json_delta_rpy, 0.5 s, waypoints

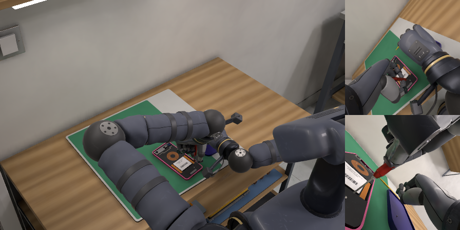R 609 -21 835, 77 -5 -64, 62 31 72, 0, tips 35 65 102, 21 42 64, 5 40 64, -10 38 59, -22 38 55. L 479 55 854, -18 4 -98, -98 -13 17, 0, tips 18 -37 106, 19 -57 108, 7 -45 62, -10 -43 56, -22 -42 51. Base. Camera -283 470 1796, 69 -31 -66, -39 -92 2

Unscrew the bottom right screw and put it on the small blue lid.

{"right": {"position": {"x": 0.0, "y": -0.1, "z": -0.1}, "thumb": {"thumb_x": 0.1, "thumb_y": 0.9, "thumb_z": 0.2}, "index": {"index_x": -0.1, "index_y": -0.1, "index_z": 0.6}, "middle": {"middle_x": 0.0, "middle_y": -0.3, "middle_z": 0.0}, "ring": {"ring_x": 0.0, "ring_y": 0.0, "ring_z": -0.1}, "little": {"little_x": 0.3, "little_y": -0.4, "little_z": 0.1}}, "left": {"position": {"x": 3.6, "y": -0.5, "z": 0.0}, "rotation": {"roll": 0.1, "pitch": -0.1, "yaw": -56.2}, "thumb": {"thumb_x": 1.4, "thumb_y": -8.4, "thumb_z": -4.9}, "index": {"index_x": 1.1, "index_y": 6.9, "index_z": -3.1}, "middle": {"middle_x": 0.1, "middle_y": 0.2, "middle_z": -0.1}, "ring": {"ring_x": -0.1, "ring_y": -0.1, "ring_z": 0.1}, "little": {"little_x": 0.3, "little_y": 0.0, "little_z": 0.1}}}
